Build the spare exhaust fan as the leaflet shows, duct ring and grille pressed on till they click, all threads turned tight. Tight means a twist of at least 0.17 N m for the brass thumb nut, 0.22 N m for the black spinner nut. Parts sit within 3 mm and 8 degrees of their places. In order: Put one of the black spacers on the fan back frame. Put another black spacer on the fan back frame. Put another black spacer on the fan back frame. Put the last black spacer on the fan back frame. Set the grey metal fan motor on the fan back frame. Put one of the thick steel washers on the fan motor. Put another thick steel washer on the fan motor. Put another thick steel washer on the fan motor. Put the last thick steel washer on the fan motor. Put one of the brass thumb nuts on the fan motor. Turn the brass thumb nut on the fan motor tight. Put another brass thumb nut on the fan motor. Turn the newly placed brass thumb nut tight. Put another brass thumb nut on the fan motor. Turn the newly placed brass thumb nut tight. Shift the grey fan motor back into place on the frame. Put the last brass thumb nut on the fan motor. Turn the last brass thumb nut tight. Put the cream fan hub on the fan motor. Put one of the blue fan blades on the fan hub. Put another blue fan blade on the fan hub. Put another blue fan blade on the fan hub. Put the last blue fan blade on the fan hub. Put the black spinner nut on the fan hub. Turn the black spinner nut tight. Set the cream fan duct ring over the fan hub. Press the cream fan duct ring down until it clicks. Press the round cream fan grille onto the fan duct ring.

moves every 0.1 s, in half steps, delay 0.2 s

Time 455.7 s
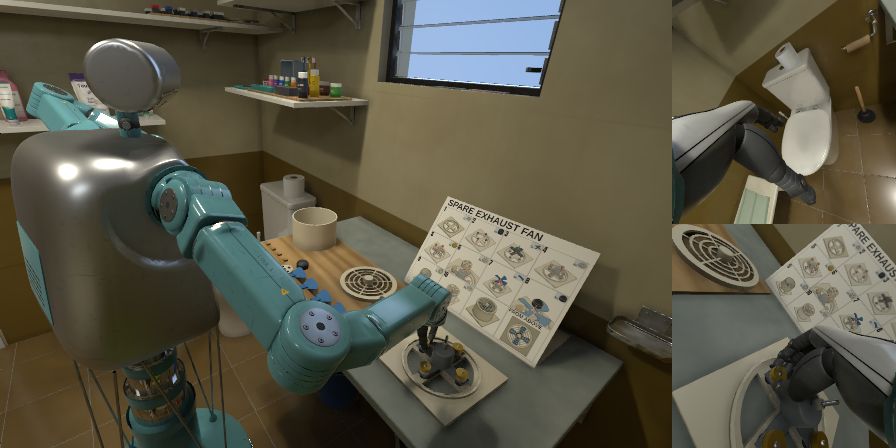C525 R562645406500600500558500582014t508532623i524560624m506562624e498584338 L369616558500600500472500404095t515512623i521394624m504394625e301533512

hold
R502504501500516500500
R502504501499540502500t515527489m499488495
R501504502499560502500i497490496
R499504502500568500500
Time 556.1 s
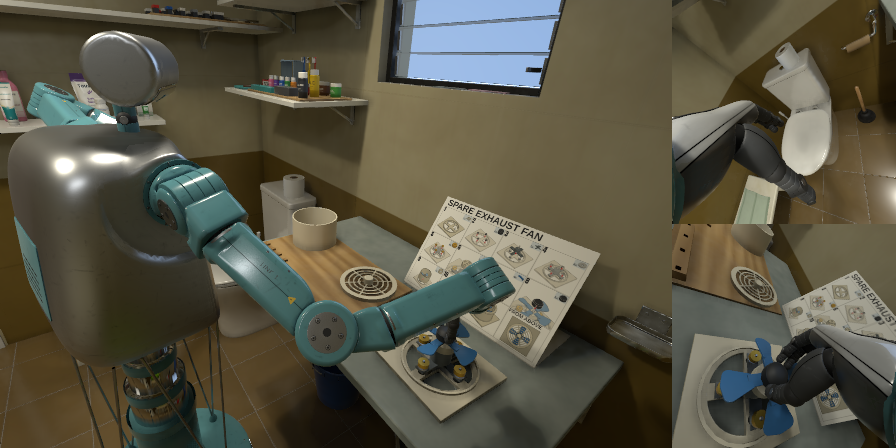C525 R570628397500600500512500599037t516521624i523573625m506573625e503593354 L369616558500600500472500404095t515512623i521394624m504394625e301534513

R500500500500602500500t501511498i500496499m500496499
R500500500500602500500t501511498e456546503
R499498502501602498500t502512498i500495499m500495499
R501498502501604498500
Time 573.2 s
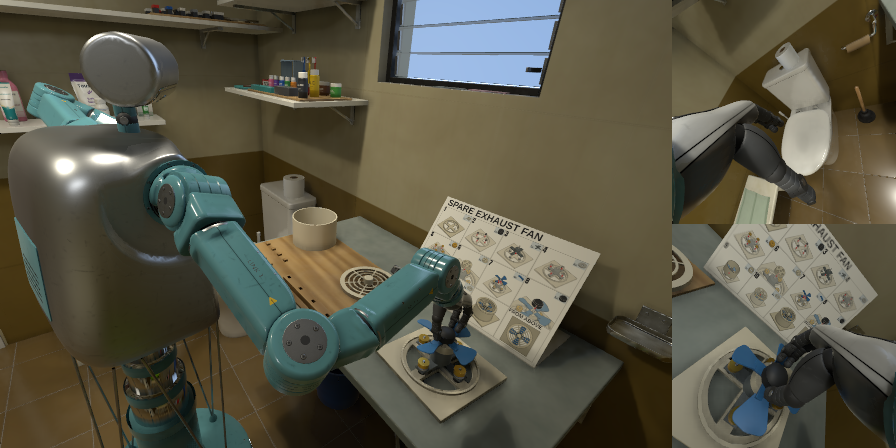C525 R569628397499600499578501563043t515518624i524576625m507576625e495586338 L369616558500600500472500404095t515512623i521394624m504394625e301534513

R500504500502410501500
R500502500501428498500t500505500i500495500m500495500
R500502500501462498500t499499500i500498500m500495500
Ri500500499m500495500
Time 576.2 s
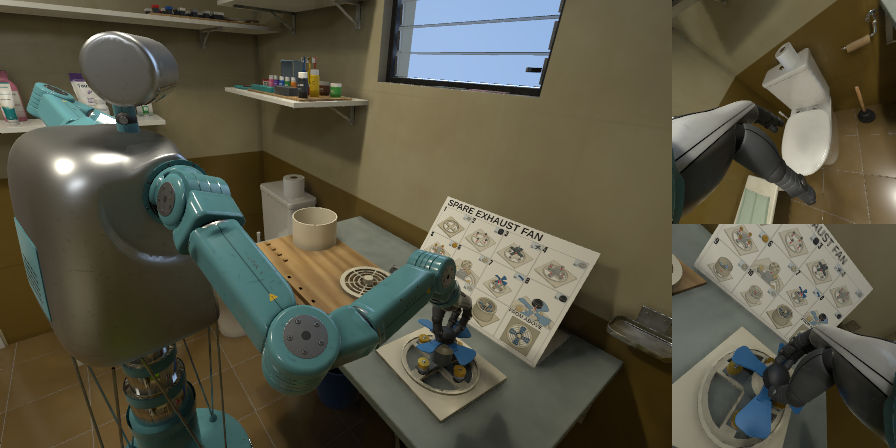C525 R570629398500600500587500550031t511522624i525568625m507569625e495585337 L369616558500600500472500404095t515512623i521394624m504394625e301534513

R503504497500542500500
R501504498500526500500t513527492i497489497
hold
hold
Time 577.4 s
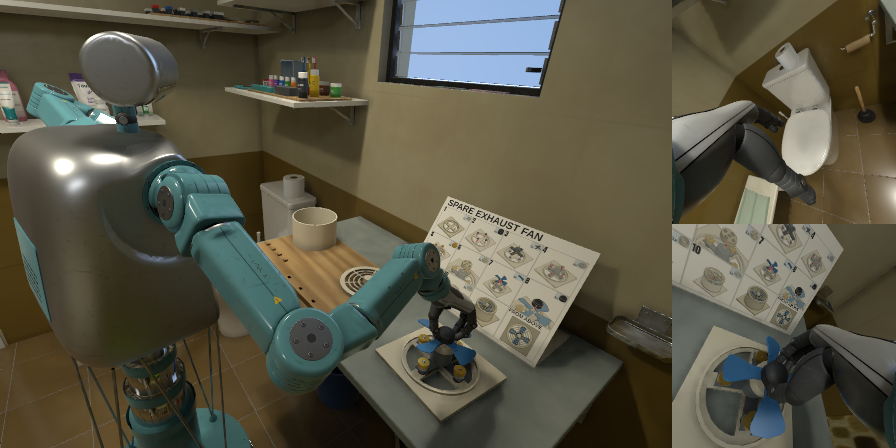C525 R570630396500600500599500510030t514523624i524569625m506567624e496588340 L369616558500600500471500404095t515512623i521394624m504394625e301534513

hold
R500502506500494500500t513524493m499491497
R500500506500486500500t510518496i498491498m499494498
R501498504500480500500t503506499i499497499m500498499
R501498504500480500500t499500500i501500500m501501500
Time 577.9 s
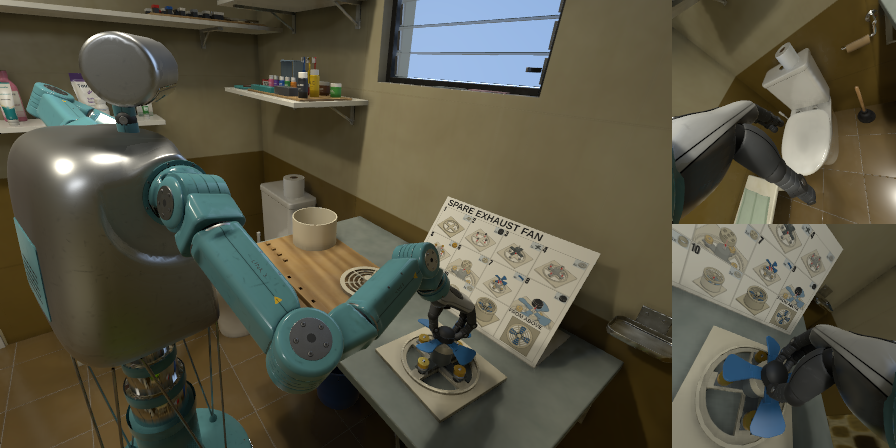C525 R570630397500600500599500512030t515523624i524569625m506567624e496588340 L369616558500600500472500404095t515512623i521394624m504394625e301534513

Rt498499500i500501500m501502500
R499496504502496501500t499499500i500501500m501502500
R499488504t499499500i500502500m500502500
R499480502t500495500i500506500m500507500
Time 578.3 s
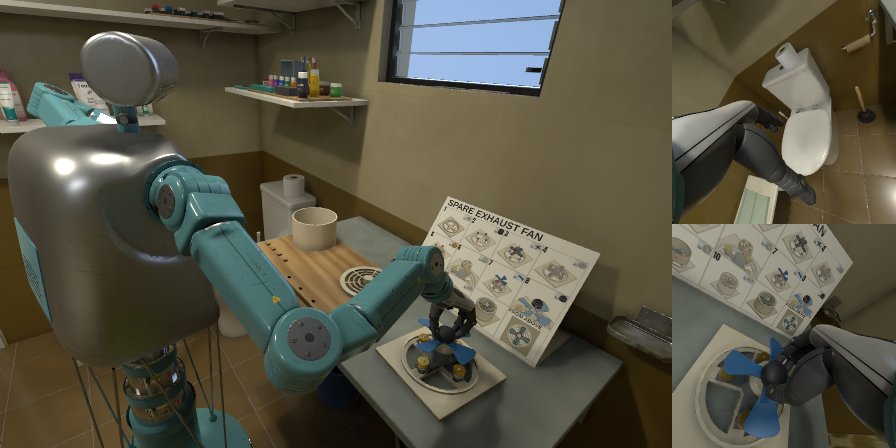C525 R570629397500600500597500524034t515521624i524571625m506568625e495587339 L369616558500600500472500404095t515512623i521394624m504394625e301534513

R499474502m500508500
R500478500i500503500m500506500
R500486500t501499500i500501500
hold
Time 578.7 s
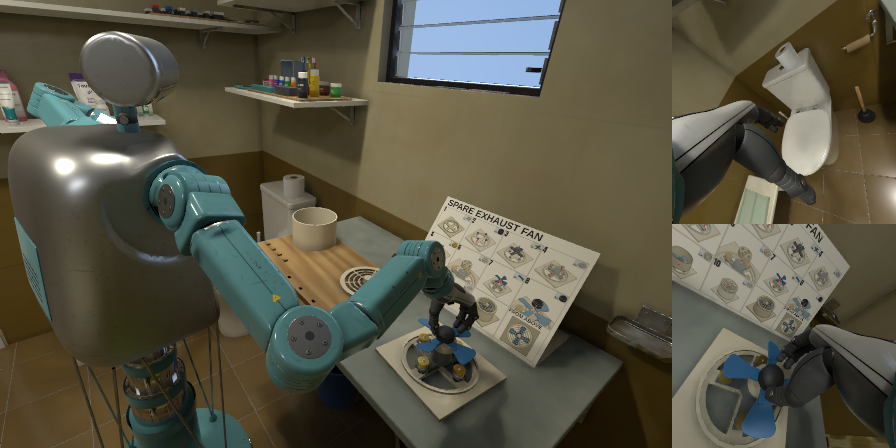C525 R570626397500600500597500525044t514517624i524576625m506575625e496586339 L369616558500600500472500404095t515512623i521394624m504394625e301534513

R500500500
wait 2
Ri500502500
Rt500494501i500509502m500504501
Rt500484501i499519501m499514502
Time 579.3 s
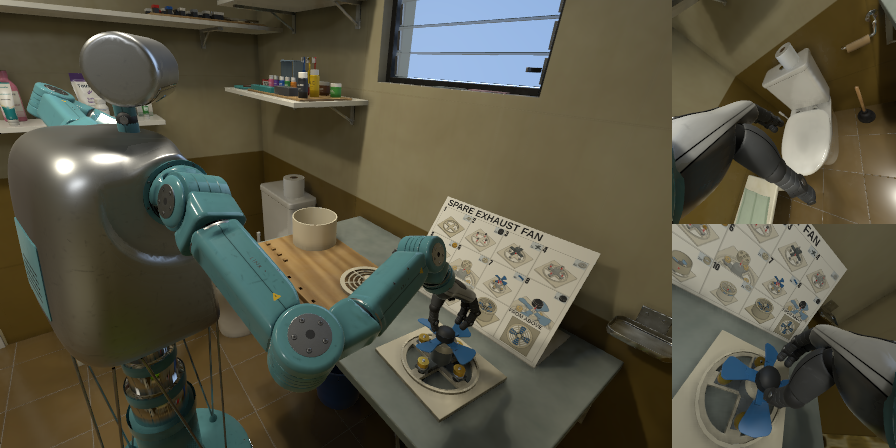C525 R570624397500600500597500525046t515516624i524577625m506577625e496586338 L369616558500600500472500404095t515512623i521394624m504394625e301534513

Rt500476500i498521500m498523501
Rt500478498i498518497m498523499
Ri498510497m499515498
hold
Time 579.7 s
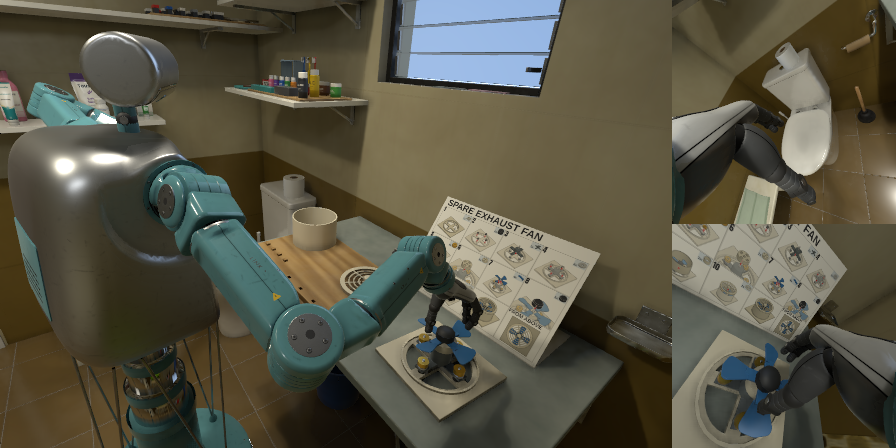C525 R570624397500600500597500525086t515497625i522599626m505595627e496586338 L369616558500600500472500404095t515512623i521394624m504394625e301534513

hold
hold
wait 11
R490498514500498500500t500509502i500498500m500494501
R477494531501494498500t500515502i500492500m500488501
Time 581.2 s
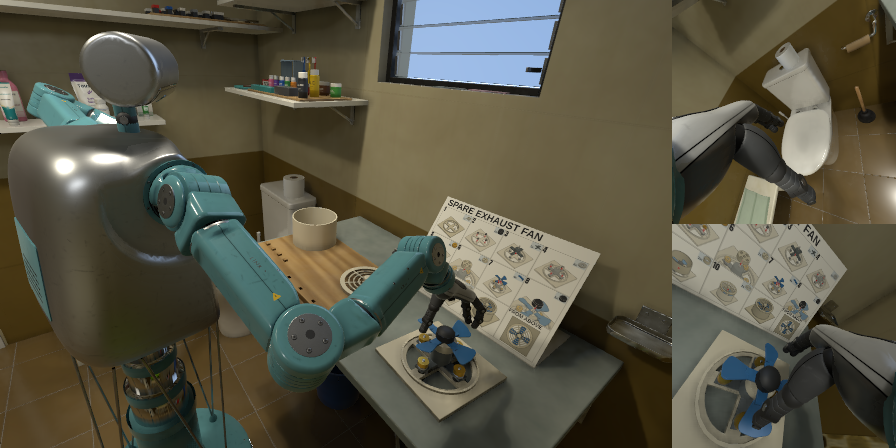C525 R570624397500600500597500525096t515488623i521601626m504606625e496586338 L369616558500600500472500404095t515512623i521394624m504394625e301534513

R457488559499490496500t500515501i500492499m500488500
R440486583502488494500t500511500m500489500
R430484599502484492500t500509499i501493499m500489500
R425486604504482493500t500510500i500489500m500488500
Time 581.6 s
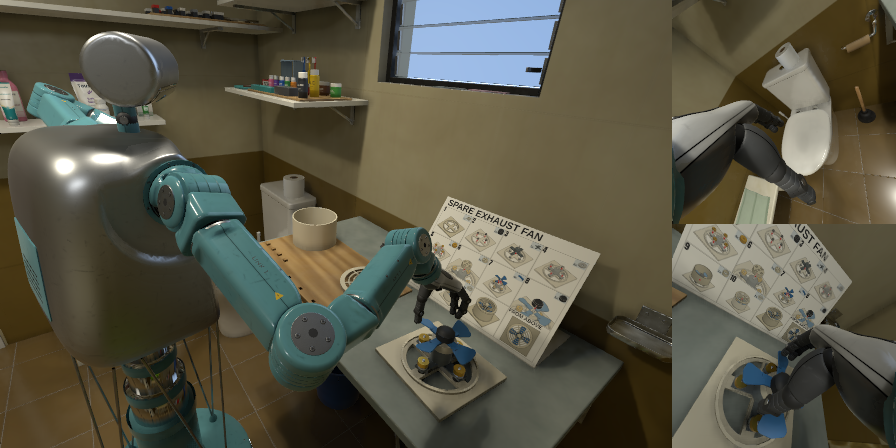C525 R563623406502600500596498529075t515503625i521592626m505594625e497586339 L369616558500600500472500404095t515512623i521394624m504394625e301534513

R422486607503482495500t500512500i500487500m500488500
R422488607503484495500t500511500i500488500m500488500
R424488608504484493500t500509500i500488500m500488500
R422492607506482493500t500509500i500489500m499493500
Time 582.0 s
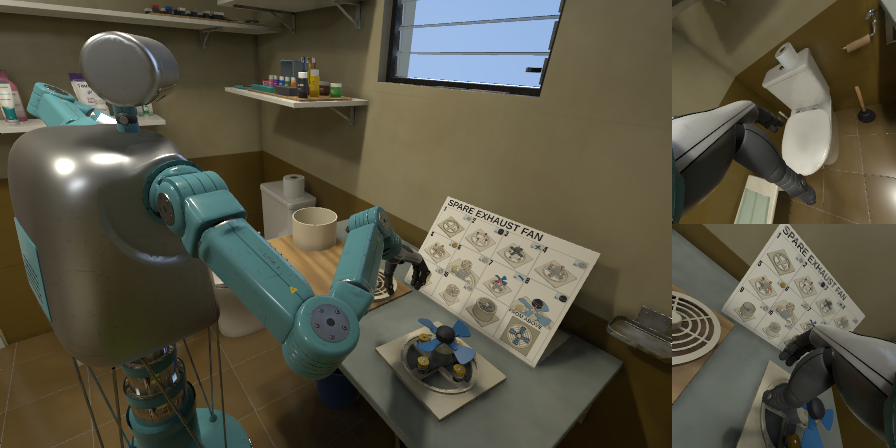C525 R548620428507600502591493541050t515515625i521580625m505580626e501588346 L369616558500600500472500404095t515512623i521394624m504394625e301534513

R422494607505482495500t500502500i500495500m499494500
R422496607503482495500t500504500i500497500m500496500
R424496608504482493500t500502499i500498499m500498499
R424498608506482493500t501509498i500494499m500497499
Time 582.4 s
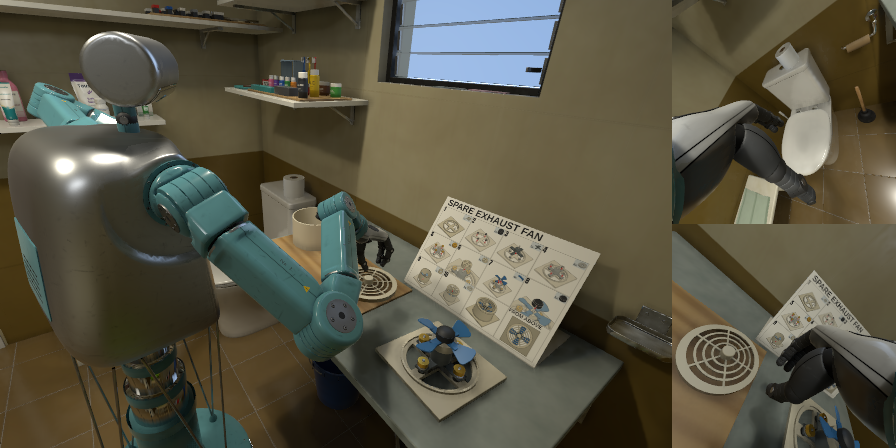C525 R531618451511599507585487551031t515523625i521569625m504569626e504598363 L369616558500600500472500404095t515512623i521394624m504394625e301534513

R422500607505482495500t500502500i500499500m500499500
R422500607505482495500t501507499i500496500m500497500
R422502607506482493500t500498501i500503501m500501501e477514595
R422502605506482493500m500501500
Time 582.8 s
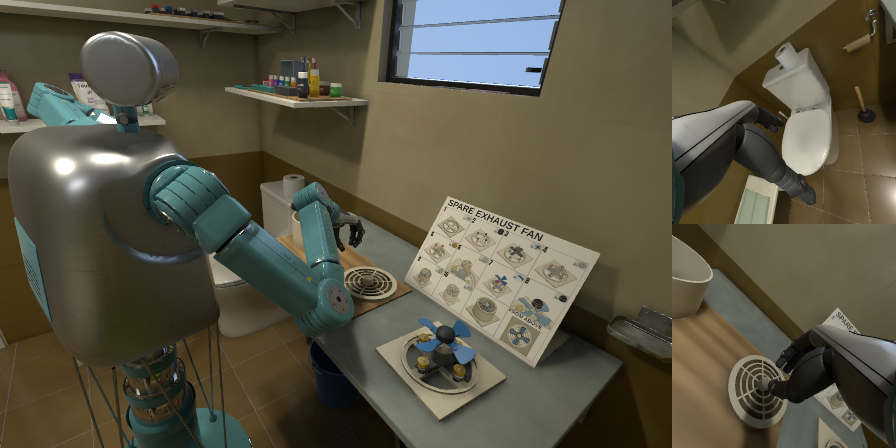C525 R515618474515598511577481561023t515528624i521565625m504566625e502606385 L369616558500600500472500404095t515512623i521394624m504394625e301534513

R424504606505482495500i500503500
R424504606507482496500
R422504605508482494500
R422506605508482494500e460492578
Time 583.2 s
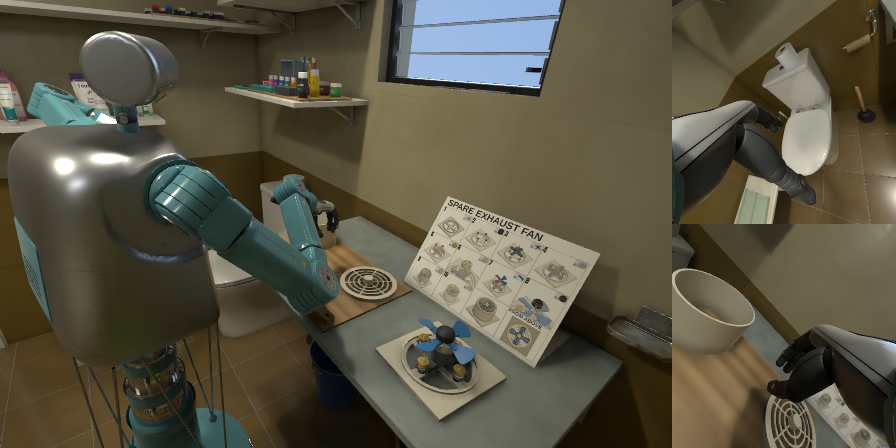C525 R499618496517597517568476570025t515527624i521567625m504567625e495609406 L369616558500600500472500404095t515512623i521394624m504394625e301534513

R427506603507484496500t500499500e461486575
R433506594507484498500
R450506570505488497500
R470504544504492499500
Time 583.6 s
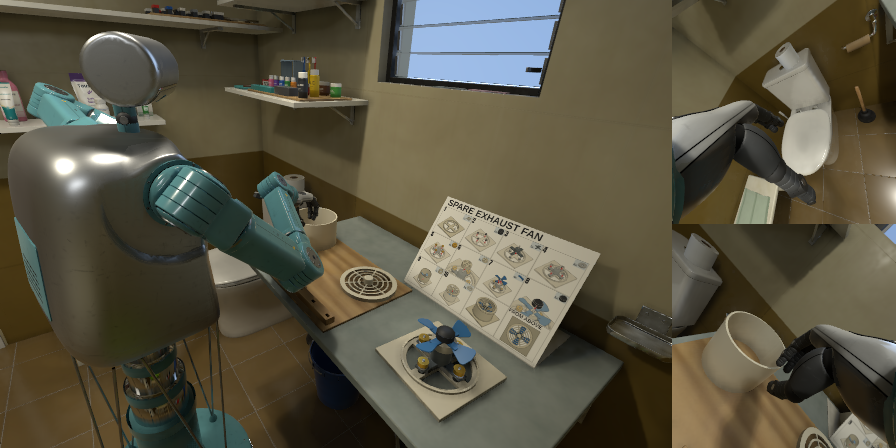C525 R483619518519595523558470576026t515527624i521567625m504567625e486607423 L369617558500600500472500404095t515512623i521394624m504394625e301534513

R487502519
R497502505
hold
hold
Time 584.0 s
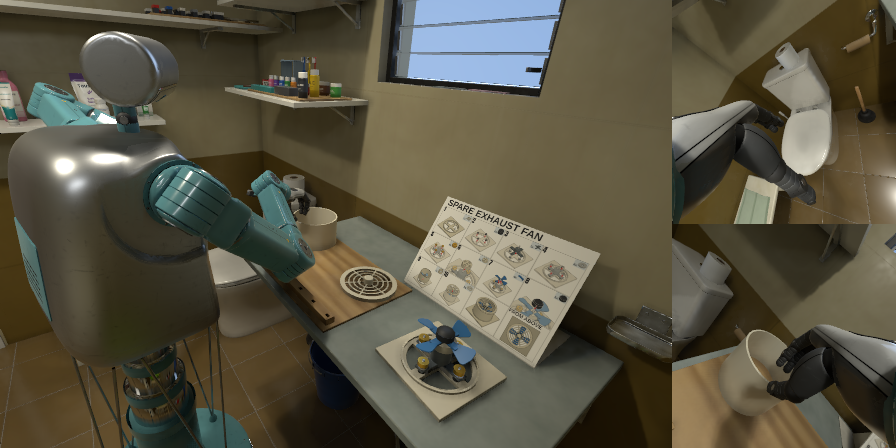C525 R476619527518595526554468578026t515526624i521567625m504567625e481606430 L369616558500600500472500404095t515512623i521394624m504394625e301534513

hold
R506516500
R512532501
R510546503
R506550502t500503500i500498500m500497500
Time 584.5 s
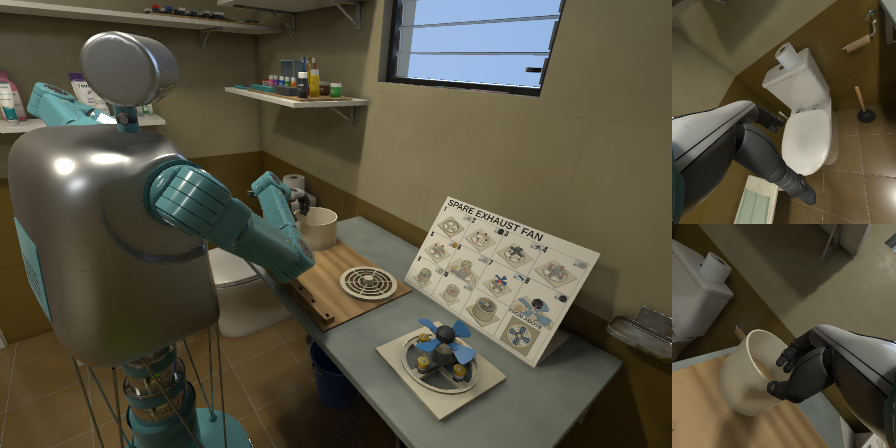C525 R477621527518595527554468578026t515526624i521567625m504567625e481606430 L369616558500600500472500404095t515512623i521394624m504394625e301534513

R502548501t500505500i500496500m500495500
R500540500t500505500
R500524500t500505500i500496500m500495500
Rt500504500i500496500m500495500
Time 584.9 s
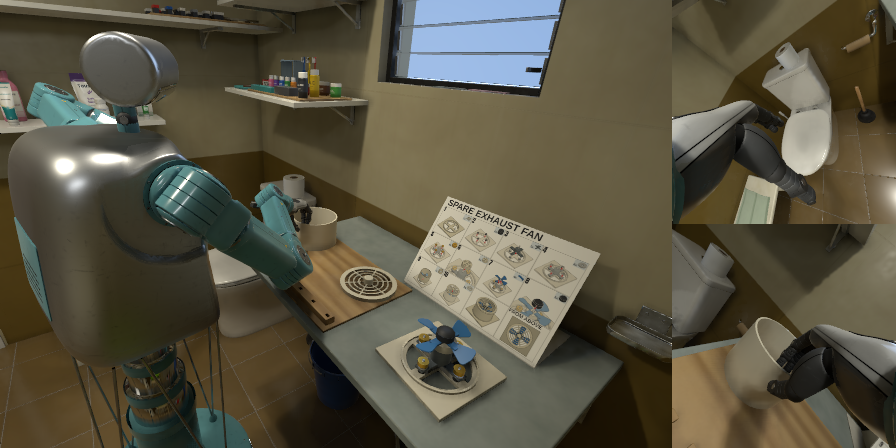C525 R478631527518595526554468578022t515529624i521566625m504565625e480609427 L369616558500600500472500404095t515512623i521394624m504394625e301534513

Rt500504500i500496500m500495500
Rt500504500i500496500m500495500
Rt500505500i500496500m500495500
Rt500505500i500496500m500495500
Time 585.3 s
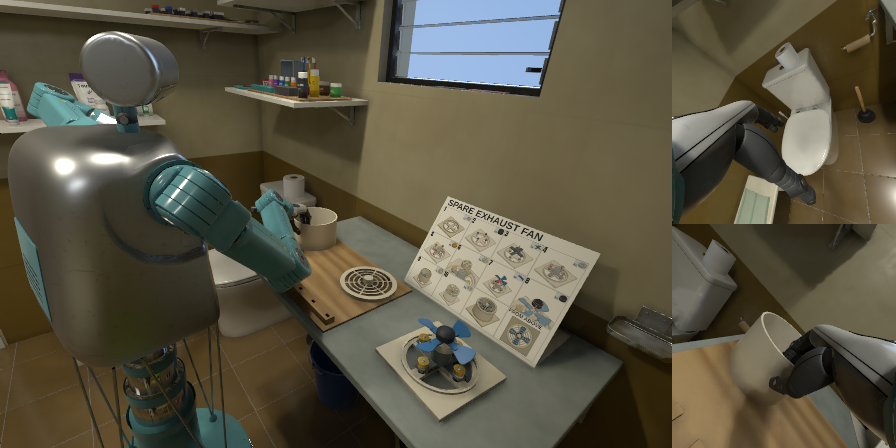C525 R478634527518595527554468578011t516534624i521561625m504558625e479610426 L369616558500600500472500404095t515512623i521394624m504394625e301534513

Rt499505500i500495500m500499500
Rt499500499i500495500m500500499
Rt500499499i500495500
Rt501510497i500496498m500495498
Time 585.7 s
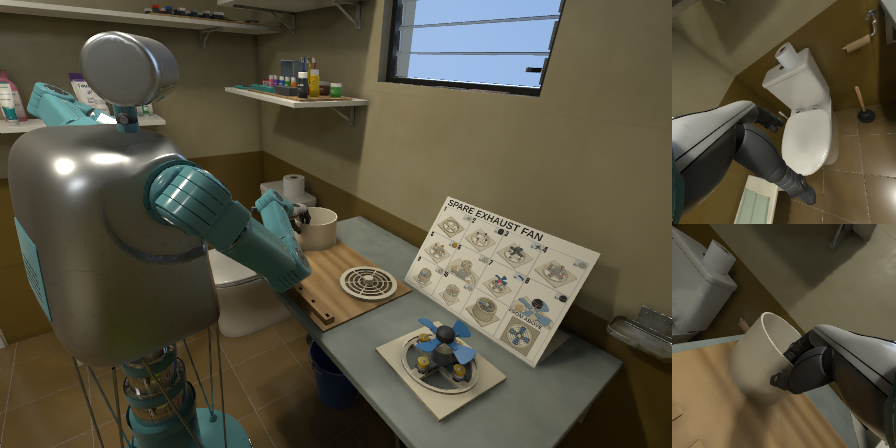C525 R478633527518595527554468578003t515538625i521556625m504555626e479610426 L369616558500600500472500404095t515512623i521394624m504394625e301534513

Rt503525491i499487494m501490497
Rt505538482i498480489m501487494
Rt505539478i498476487m501485492
R500492500t505537479e508494502
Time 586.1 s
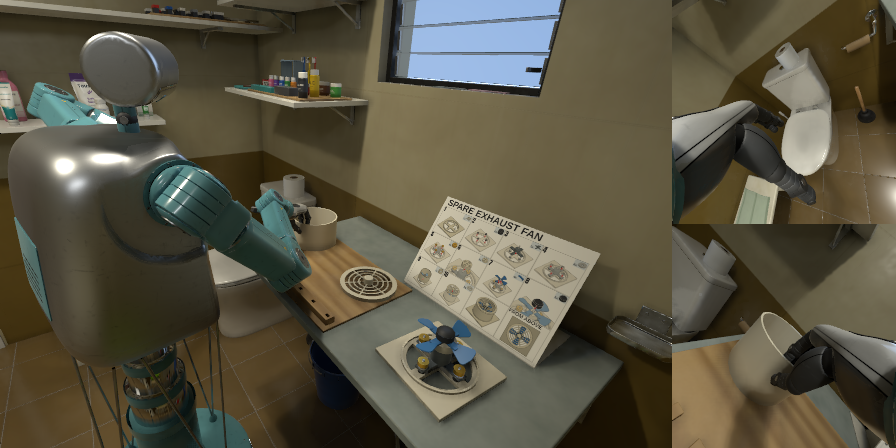C525 R478634527518595526554468578000t516539624i521554625m504555626e479610426 L369616558500600500472500404095t515512623i521394624m504394625e301534513

R500478500
R500460500
R498442499t505537479i498475486
R498430499
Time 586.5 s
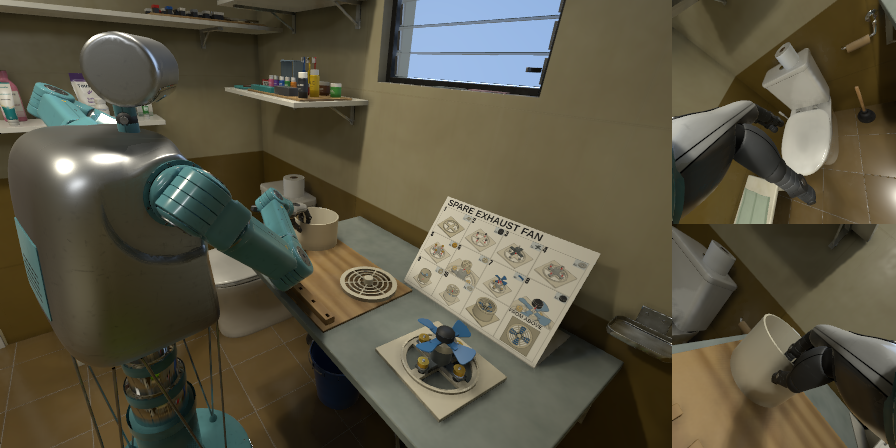C525 R479632527518595526554468578000t515541624i521554625m501554626e480609427 L369617558500600500472500404095t515512623i521394624m504394625e301534513

R500426500
R502428501
R500428500e512470524
R499428502
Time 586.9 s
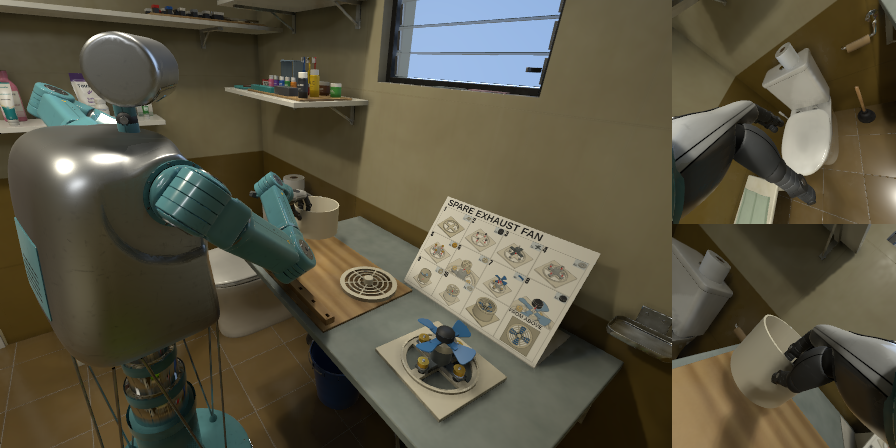C525 R478619527518595526554468578000t515541624i521554625m501554626e482605430 L369616558500600500472500404095t515512623i521394624m504394625e301534513

R499426502
R500436500t504537479m504485491
R501452498501500498500
R498470499
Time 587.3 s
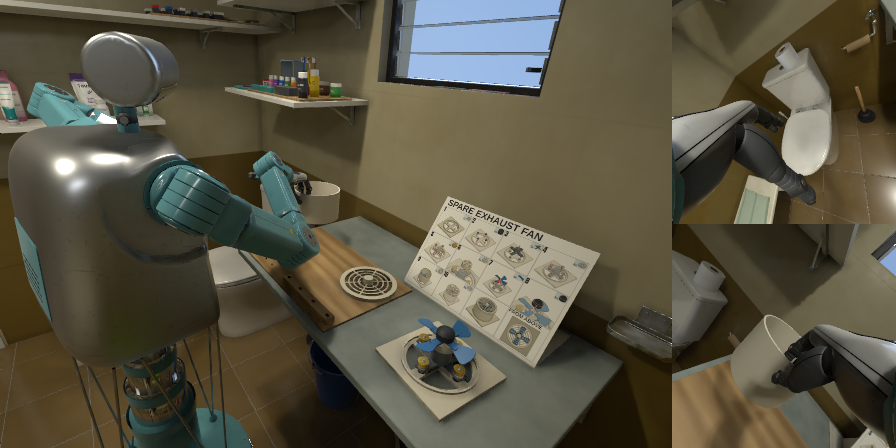C525 R478604527518595526554468578000t515541624i521554625m501554626e483599435 L369616558500600500472500404095t515512623i521394624m504394625e301534513

hold
R500496500
hold
hold
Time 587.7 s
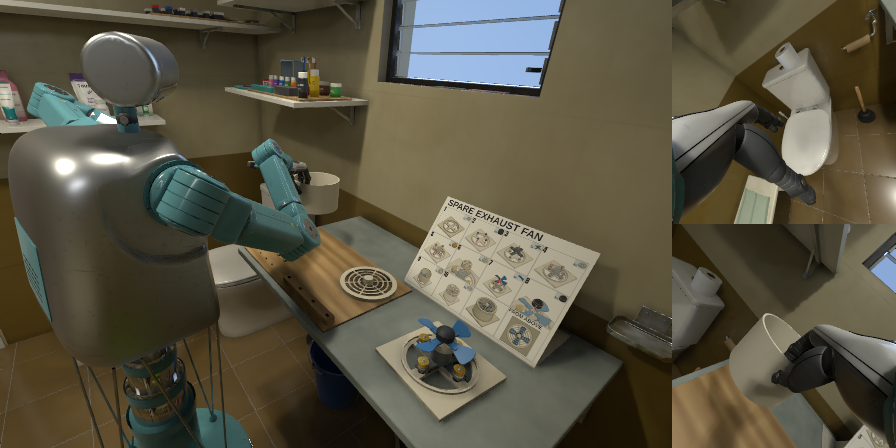C525 R478597527518595526554468578000t515541624i521554625m504554626e484596438 L369616558500600500472500404095t515512623i521394624m504394625e301534513

R507498489
R515498475502498499500
R527496451502496499500
R539494430500494500500e553510440
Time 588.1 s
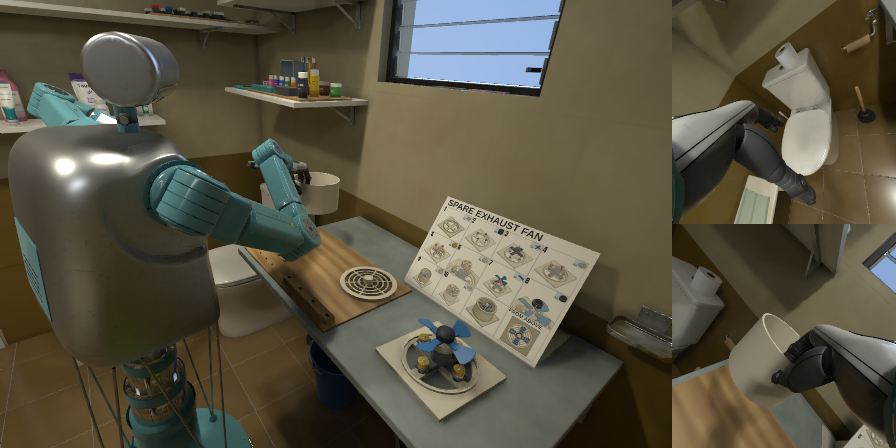C525 R479597526518595526554468578000t515541624i521554625m504554626e484596437 L369617558500600500472500404095t515512623i521394624m504394625e301534513

R550494412500494500500e564506422
R557494403500492500500e561510411
R558496400500492500500e553512402
R558496400500492500500
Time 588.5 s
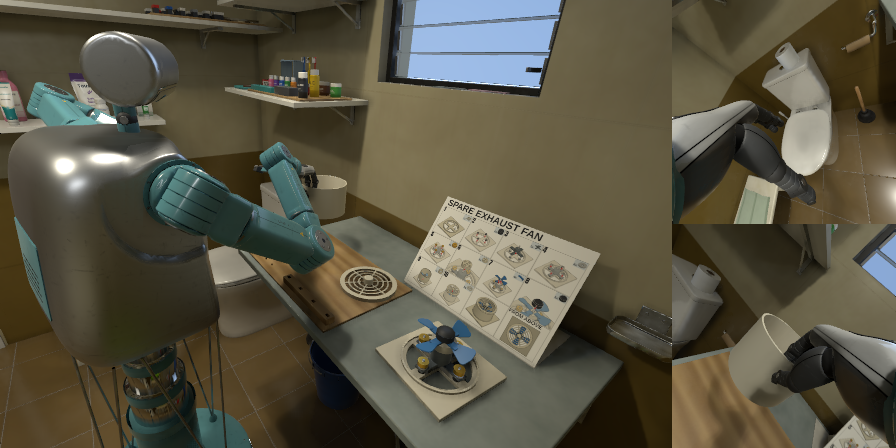C525 R487596513517595527551468580000t515541624i521554625m504554626e494599426 L369616558500600500472500404095t515512623i521394624m504394625e301533513

R558494400500492500500
R558496400500492500500t504536480m501484490
R557496401500492500500
R558498400500492500500
